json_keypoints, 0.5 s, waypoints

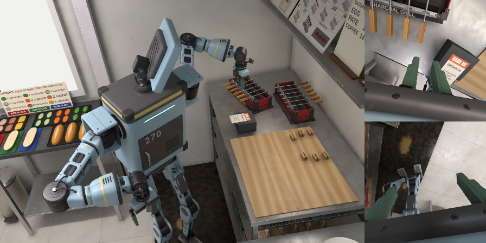R 298 -270 133, 0 0 -100, 0 -100 0, 110. L -15 663 214, 0 0 -100, 96 -29 0, 23. Base. Camera 1204 -632 1337, -66 45 -61, 63 77 -12
{"right": {"points": [298.8, -270.3, 253.3, 298.4, -205.0, 133.4, 298.5, -335.0, 133.2]}, "left": {"points": [-14.8, 662.7, 334.5, 5.2, 656.5, 214.4, -35.9, 669.0, 214.6]}, "base": [0.0, 0.0, 0.000]}

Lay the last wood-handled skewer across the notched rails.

{"right": {"points": [298.6, -269.4, 254.1, 298.3, -204.2, 134.2, 298.5, -334.2, 134.0]}, "left": {"points": [-13.4, 650.4, 347.7, 7.0, 643.1, 227.8, -34.2, 655.6, 227.7]}}
